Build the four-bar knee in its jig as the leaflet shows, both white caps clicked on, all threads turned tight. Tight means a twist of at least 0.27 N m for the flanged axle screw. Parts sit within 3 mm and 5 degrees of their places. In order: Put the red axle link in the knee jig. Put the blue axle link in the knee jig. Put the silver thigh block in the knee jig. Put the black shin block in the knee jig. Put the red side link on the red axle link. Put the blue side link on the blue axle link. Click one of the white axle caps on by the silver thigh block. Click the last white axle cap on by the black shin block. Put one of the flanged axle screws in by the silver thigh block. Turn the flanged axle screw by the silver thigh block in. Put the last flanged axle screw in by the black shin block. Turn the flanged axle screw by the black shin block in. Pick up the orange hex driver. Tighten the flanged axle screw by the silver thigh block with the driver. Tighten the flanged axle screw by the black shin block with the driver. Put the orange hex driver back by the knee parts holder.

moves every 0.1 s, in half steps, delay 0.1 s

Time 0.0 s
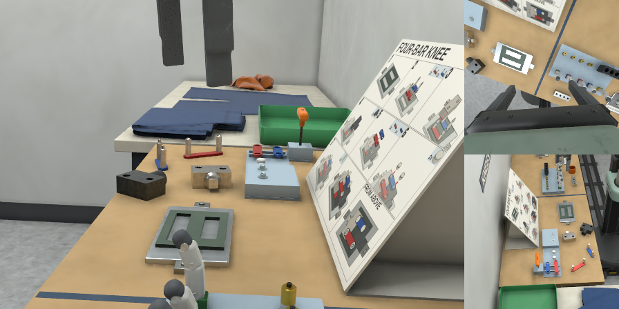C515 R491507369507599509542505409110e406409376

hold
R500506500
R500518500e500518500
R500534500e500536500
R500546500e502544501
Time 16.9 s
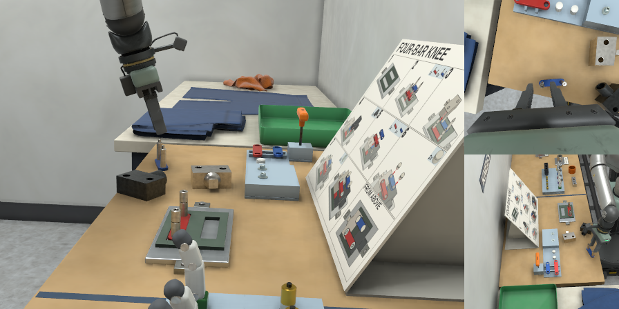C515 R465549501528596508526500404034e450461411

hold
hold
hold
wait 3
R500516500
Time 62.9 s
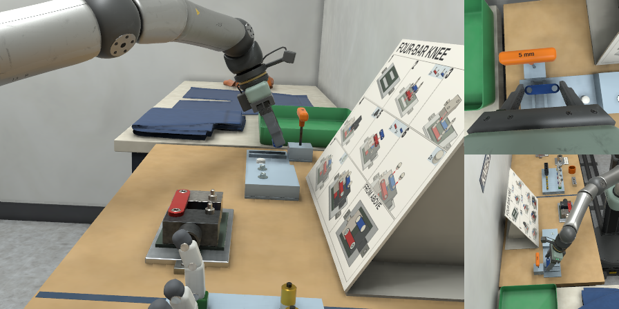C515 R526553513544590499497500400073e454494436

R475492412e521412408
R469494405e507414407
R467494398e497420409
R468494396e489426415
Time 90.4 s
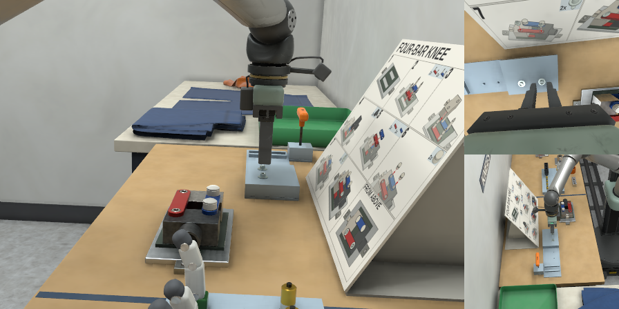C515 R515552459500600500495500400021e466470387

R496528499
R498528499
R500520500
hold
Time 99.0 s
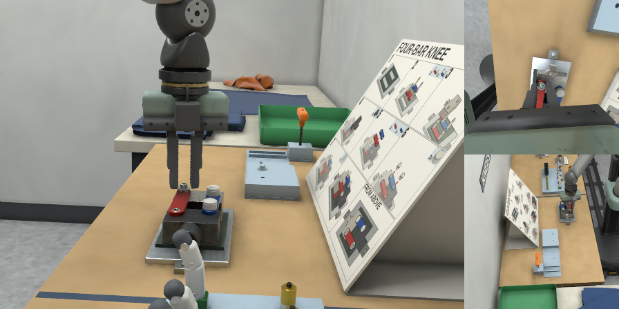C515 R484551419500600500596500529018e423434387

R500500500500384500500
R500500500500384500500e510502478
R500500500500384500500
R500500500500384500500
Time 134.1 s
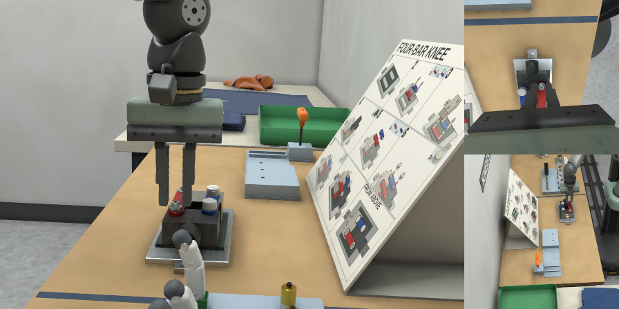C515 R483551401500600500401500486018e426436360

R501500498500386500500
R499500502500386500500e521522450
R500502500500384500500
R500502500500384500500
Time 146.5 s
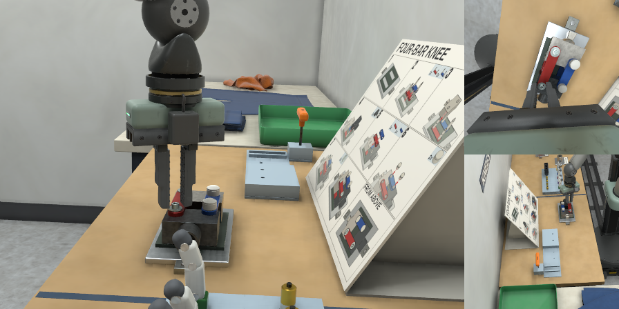C515 R483551401500600500593500537018e420432377

R499500502498384499500
R500500500498384499500e508504479
R501500498499384502500
R501500498499384502500
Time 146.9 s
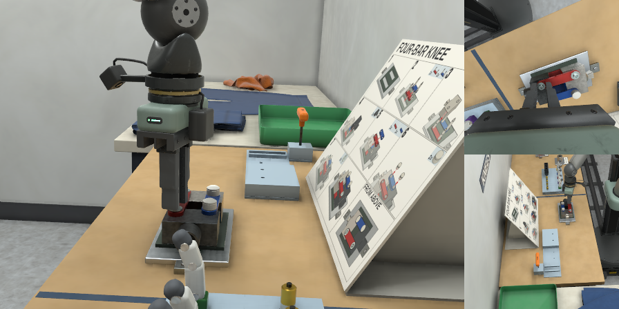C515 R483551401501600500519500598018e421432373

R499500502500384500500
R500500500500384500500e506506477
R500500500500384500500
R500500500500384500500
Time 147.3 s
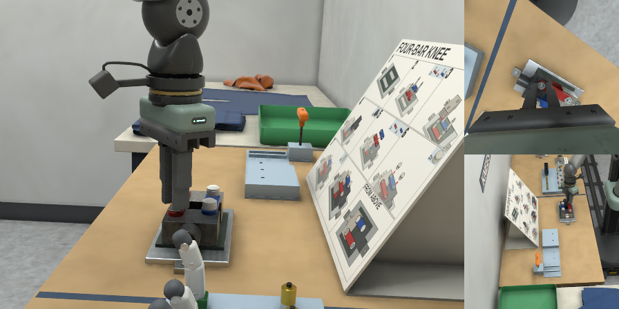C515 R483551401500600500435500576018e423433369

R500500500498384499500e513508471
R500502500498384499500
R500500500500384500500
R500500500499384502500e514514462
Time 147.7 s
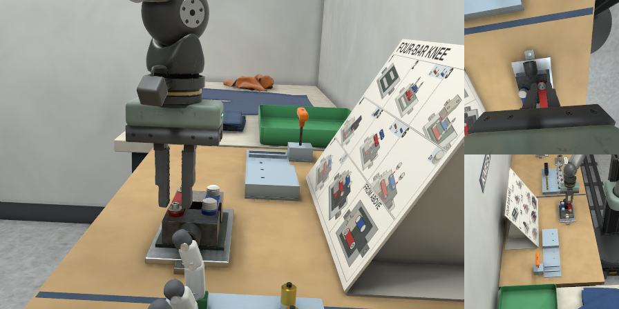C515 R484551401501600500400501508018e425435362

R501500498500386500500
R500500500500386500500e519518456
R499500502498384499500
R500500500500384500500
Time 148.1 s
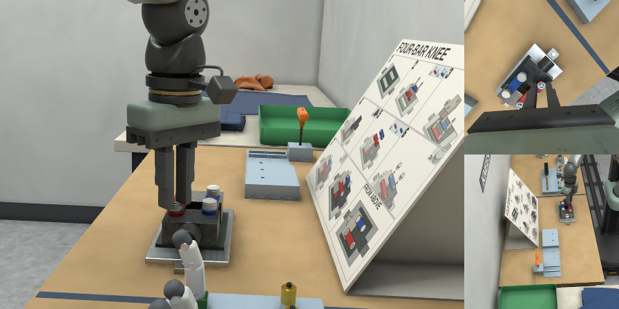C515 R483551401500600500440500420018e428438354

R498500499500384500500e525534445
R501502498500384500500
R500502500500386500500
R499500502500392500500
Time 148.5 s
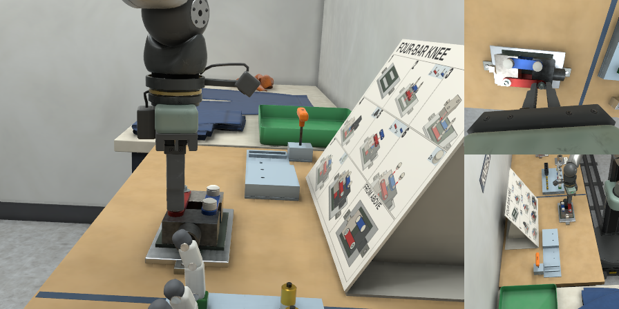C515 R483551401501600500524500403018e434445342

R500500500500430500500
R502500501500472500482
R500500500
hold
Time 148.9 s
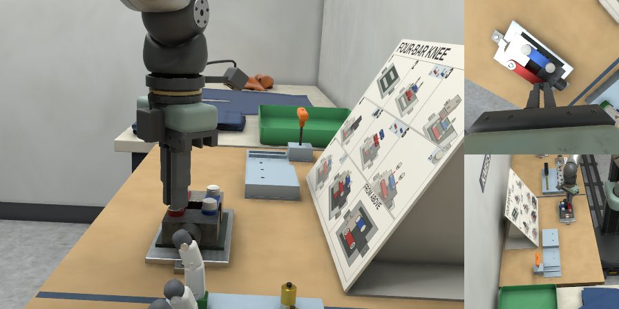C515 R483551401501600500563500423008e437451335

hold
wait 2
R500500500500548500500
R500500500500594500500
R500500500498608499500e478464547
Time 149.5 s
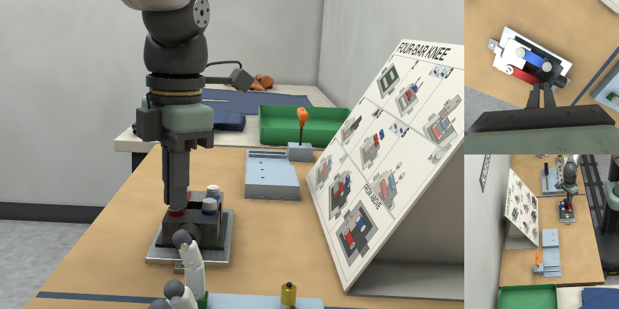C515 R483551401500600500541500409008e436449337

R500500500500608500500
R500500500500610500500
R500500500500610500500
R500500500500610500500
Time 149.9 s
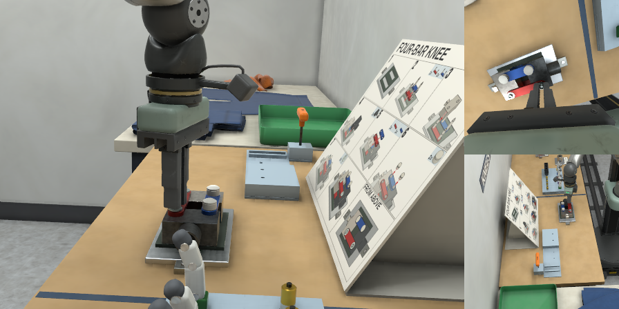C515 R483551401501600500470500405008e431441348

R500500500500610500500
R500500500500608500500e485484539
R500500500500608500500
R500500500500610500500
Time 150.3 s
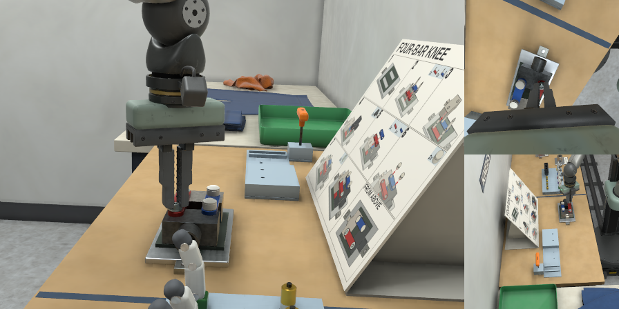C515 R483551401500600500409500460008e427436358

R500500500500610500500
R500502500500608500500e491494524
R500502500500610500500
R500502500500610500500
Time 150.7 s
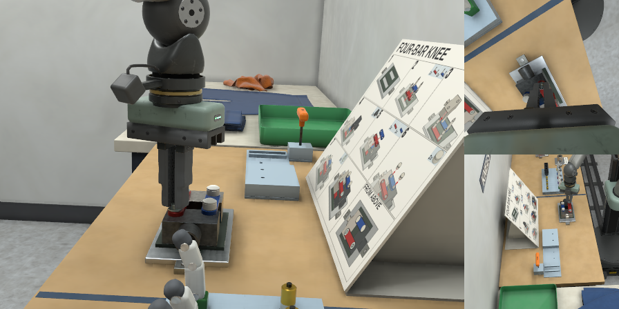C515 R483551401500600500409500541008e424434365

R500502500500610500500
R500500500501610498500e494496517
R500500500501608498500
R500502500500608500500
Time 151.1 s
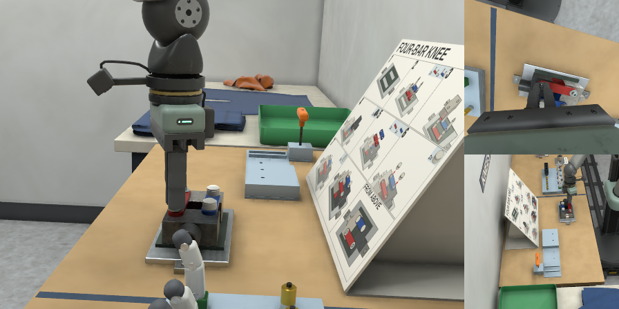C515 R483551401501600500481500598008e422433371

R500502500500610500500
R500502500500610500500
R500502500500610500500e496498511
R500502500501610498500
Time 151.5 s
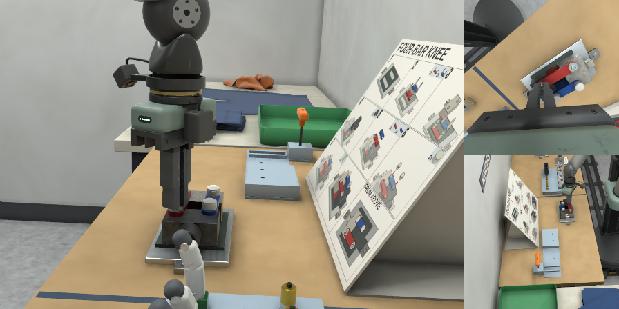C515 R483551401500600499552500585008e421432375

R500502500501610498500
R500502500500608500500
R500502500500608500500
R500502500501610498500e497500509
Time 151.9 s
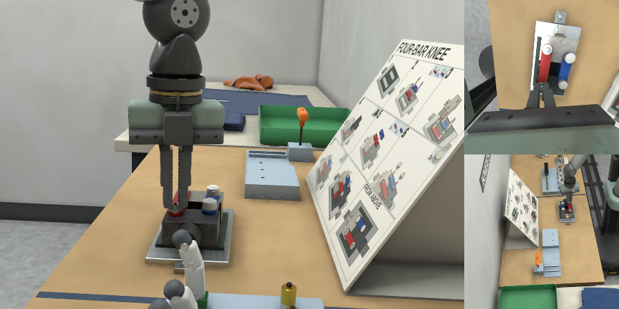C515 R483551401500600500600500507008e420432378

R500502500501604498500
R500500500500566500500
R500500500500526500500
R500500500500508500500
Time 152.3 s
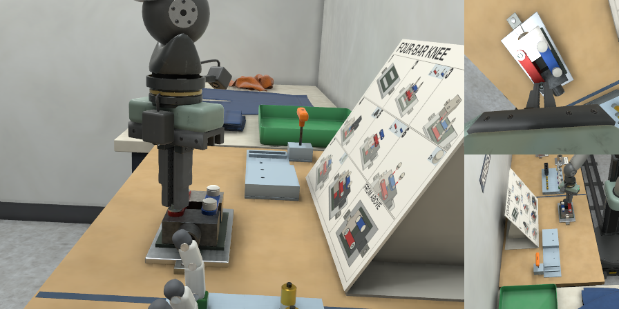C515 R483551401500600500586500449008e419432381

hold
hold
R500500500500500500510
hold
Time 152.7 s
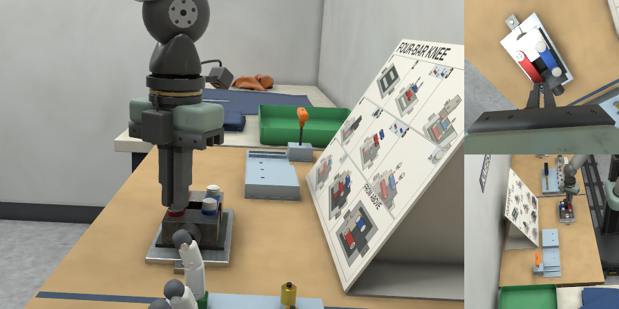C515 R483551401500600500585500447008e419432381

hold
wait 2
R500494500
R501484503
R507468511500490500500
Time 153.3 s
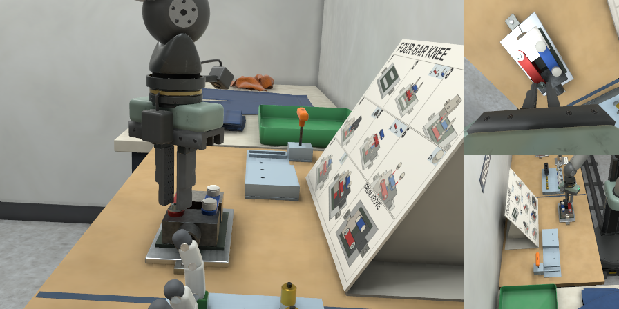C515 R483551401500600500585500447018e419432381

R511458523497478501500
R520468544492462504500
R528484562490448505500
R534494568490442503500
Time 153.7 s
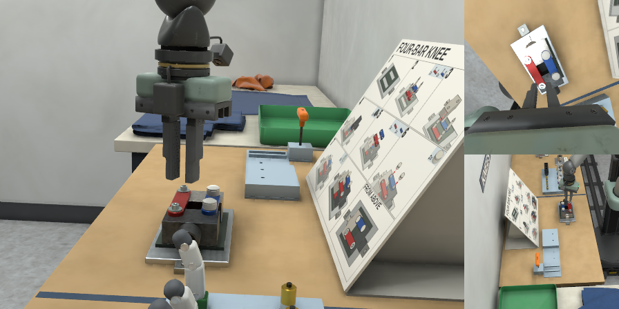C515 R486543406500600497593499462018e418432382

R533494568491442501500e543520522
R534492568489442500500e543522522
R536492569490440498500
R536494569490440498500
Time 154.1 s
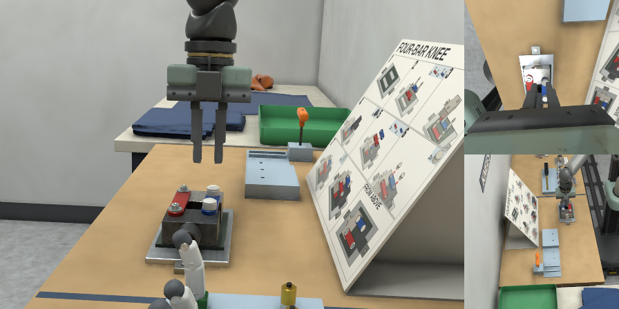C515 R494542422501599489600500507018e427436387

R537494567489442496500
R536492569491442495500
R536492571491442495529
R538492571492442493500
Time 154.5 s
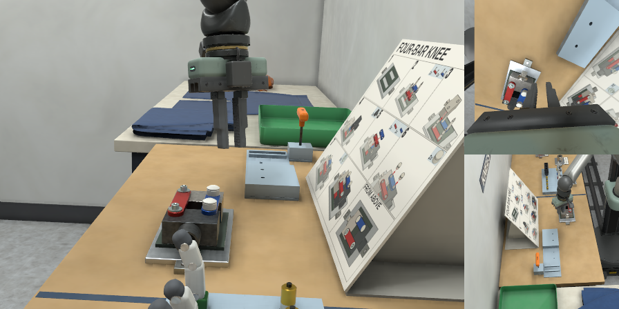C515 R501540435509598484589500545018e434441395

R538492571493440491500e525524524
R538492571493442491500e525524520
R539494572495442492500
R537494573497440490500
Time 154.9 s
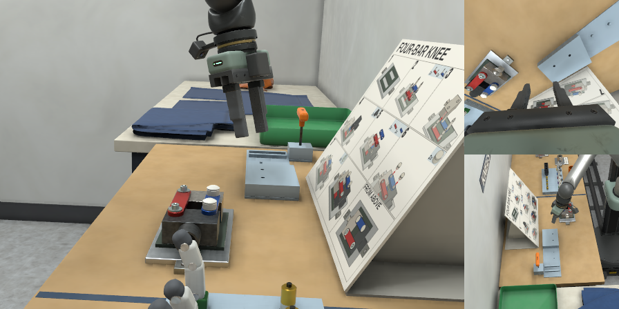C515 R510538453523596485555500583047e440447401

R537492573498440489500
R536492575498442489500
R537492578500442489500
R535492577500442489500e529530509
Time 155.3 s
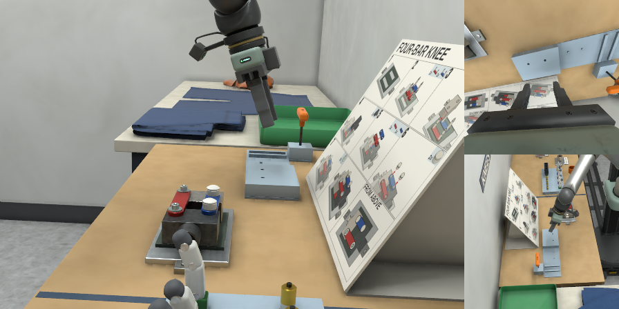C515 R517537468534594494518500598047e444452406

R535492577502440488500
R535492577504440489500
R534490576504442489500
R533492578506442489500
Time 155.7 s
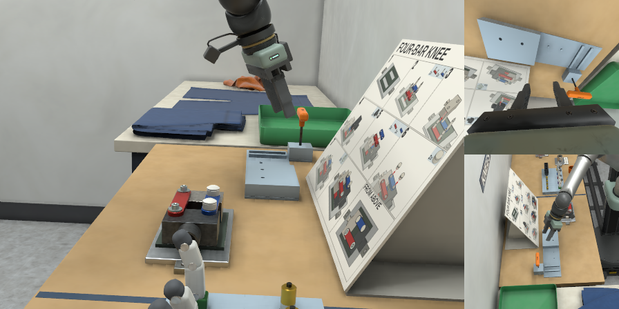C515 R525535485540591511472500596047e451460408

R531492578507440492500
R531492578507440492500
R529492577507442492500
R524492567507450492500
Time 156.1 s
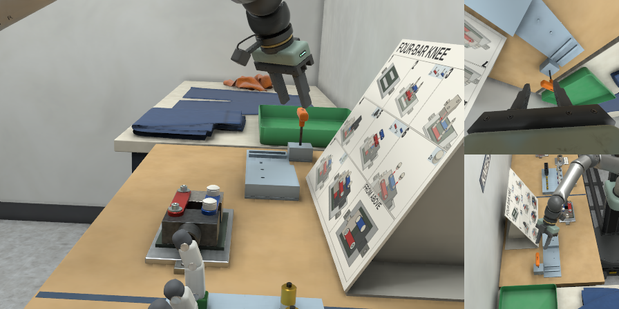C515 R533533505535587536429500570047e460473411

R520494554508458495500
R515500540506468496500
R510510525503480497500
R504510512503490499500
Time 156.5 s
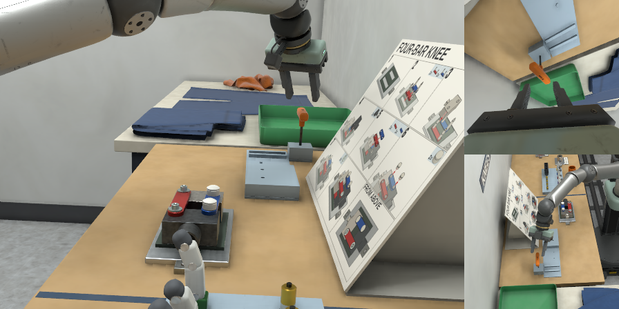C515 R538532517524584549410500543047e464489421

R502510505
R501508503
R500504500500500500500
hold
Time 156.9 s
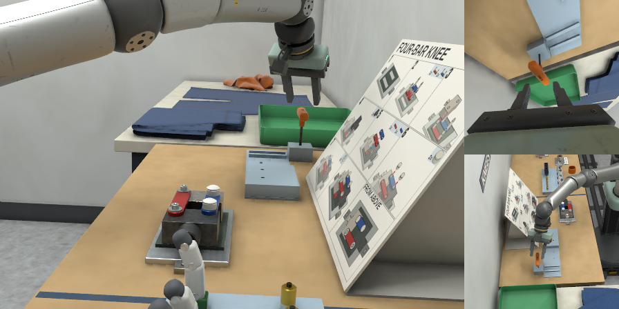C515 R538534519522583551408500539047e464493423

R500500500
hold
hold
hold
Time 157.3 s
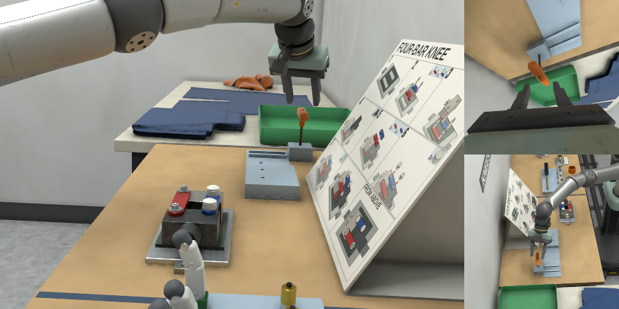C515 R538534519522583551408500539047e464493423

R500512500
R500526500
R502532501
R500532500
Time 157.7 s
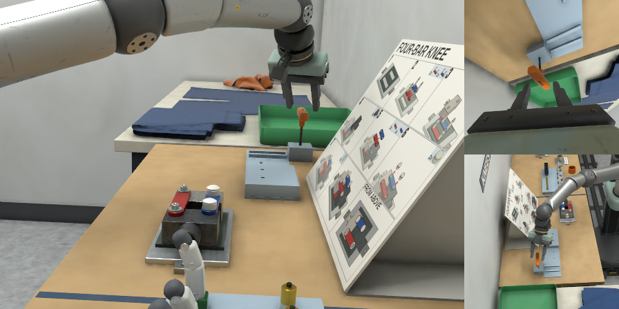C515 R539538519522583551408500539047e464494422

R499526502
R500516500
R500508500
hold
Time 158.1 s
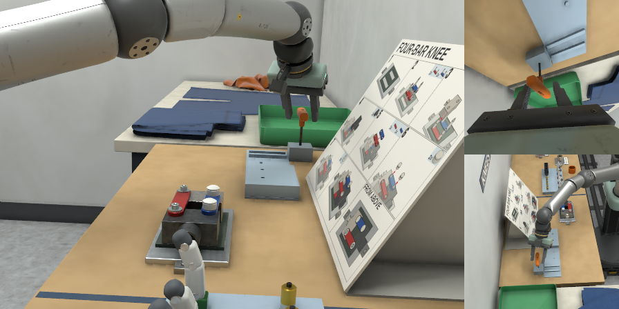C515 R538543519522583551408500539047e465495421

R501500498500500500460
R500500500500500500460
R500498500500500500468
hold
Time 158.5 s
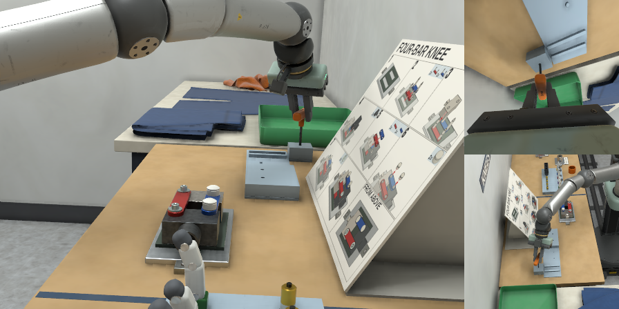C515 R539543519522583551408500539017e466495421

hold
hold
R500486500
R500470500
R500462500
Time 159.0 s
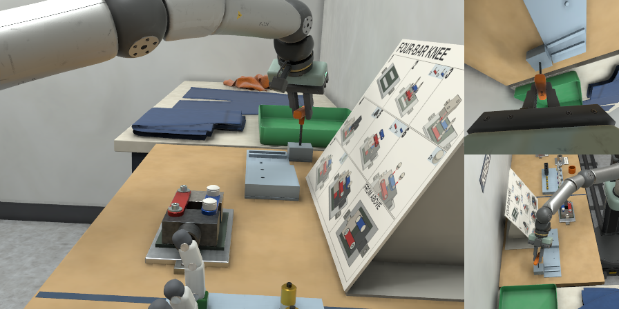C515 R539541519522583551408500539017e465495421

R498460499
R493456489500506500500e501470481
R488456474500512500500
R478468456500518500500
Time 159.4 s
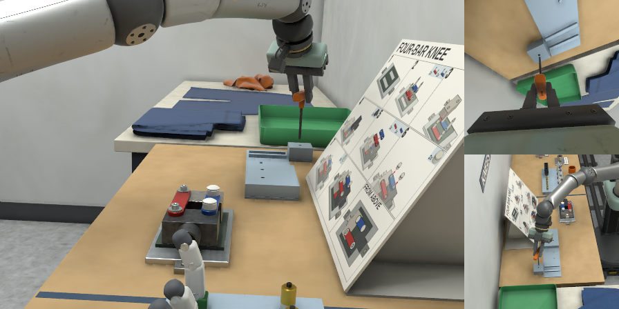C515 R538532517524583551409500542017e464491421

R468488441500524500500
R465496427500530500500
R458500416499536502500
R452500410499538502500
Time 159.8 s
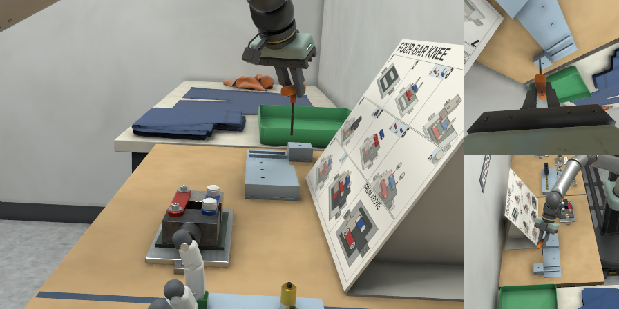C515 R531528503534583545420500560017e462471404

R450500405499540502500e429408457
R451500403499540502500e422418469
R451500403497540501500e418426478
R450498405497542501500e418436485
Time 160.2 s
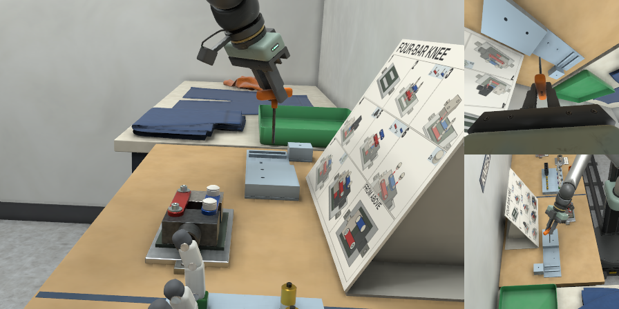C515 R520528482546582533442500581017e446450394

R450500405499542502500
R450500405499540502500
R450498405497540501500
R448498404497542501500
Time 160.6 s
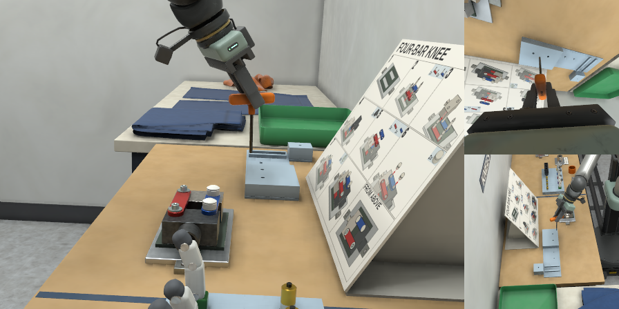C515 R511528463553583520466499594017e428437391

R447498406499542502500
R449498407500540500500
R449500407497540501500
R451500414497538501500
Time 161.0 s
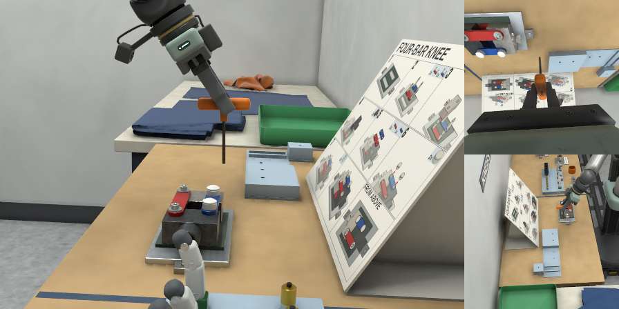C515 R498527438556583500501499600017e411430387

R459498427497532501500
R470498444499524502500
R478500462499518502500
R486500475498512499500
